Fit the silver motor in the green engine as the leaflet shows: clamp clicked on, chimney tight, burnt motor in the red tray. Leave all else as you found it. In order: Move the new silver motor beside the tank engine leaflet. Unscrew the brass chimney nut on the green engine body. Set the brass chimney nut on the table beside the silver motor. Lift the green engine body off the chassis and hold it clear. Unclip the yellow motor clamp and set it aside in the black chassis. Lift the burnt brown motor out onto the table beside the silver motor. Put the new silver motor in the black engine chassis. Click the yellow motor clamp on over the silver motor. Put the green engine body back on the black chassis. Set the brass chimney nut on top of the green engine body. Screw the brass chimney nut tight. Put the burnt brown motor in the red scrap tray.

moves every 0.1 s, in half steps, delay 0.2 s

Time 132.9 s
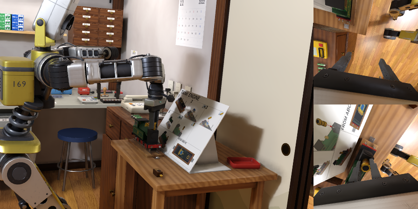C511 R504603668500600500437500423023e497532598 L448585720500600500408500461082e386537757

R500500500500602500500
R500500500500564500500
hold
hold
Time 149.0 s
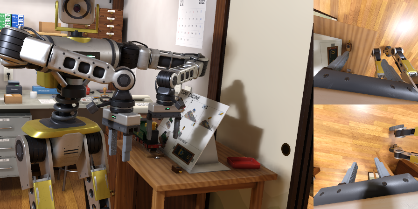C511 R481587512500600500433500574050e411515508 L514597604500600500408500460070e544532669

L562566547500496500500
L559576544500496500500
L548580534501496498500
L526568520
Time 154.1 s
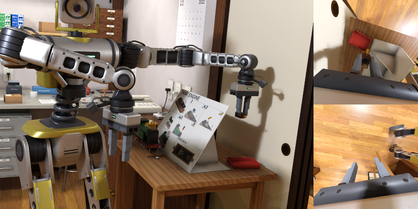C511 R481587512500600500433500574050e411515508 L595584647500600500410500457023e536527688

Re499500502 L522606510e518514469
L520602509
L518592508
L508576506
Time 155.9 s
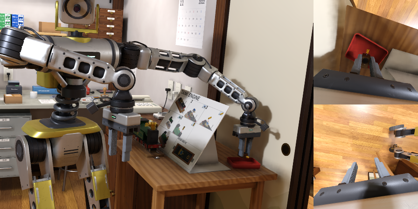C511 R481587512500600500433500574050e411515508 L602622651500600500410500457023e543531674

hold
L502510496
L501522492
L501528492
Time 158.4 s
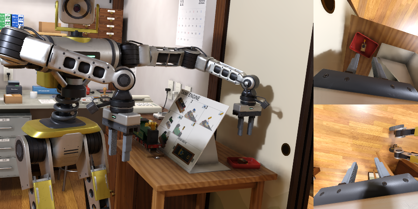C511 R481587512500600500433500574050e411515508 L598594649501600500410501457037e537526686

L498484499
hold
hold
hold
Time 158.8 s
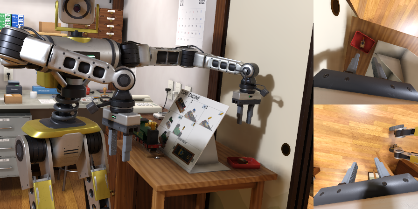C511 R481587512500600500433500574050e411515508 L597587649500600500410501456037e536526687

hold
hold
hold
hold
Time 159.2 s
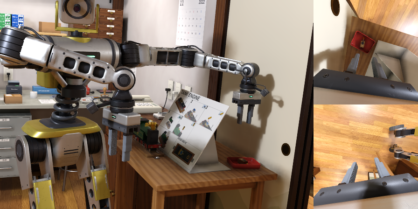C511 R481587512500600500433500574050e411515508 L597587649500600500410500457037e536526687

hold
hold
hold
hold
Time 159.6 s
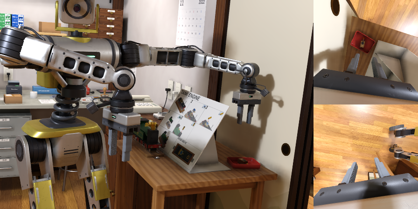C511 R481587512500600500433500574050e411515508 L597587649500600500410500457037e536526687

done
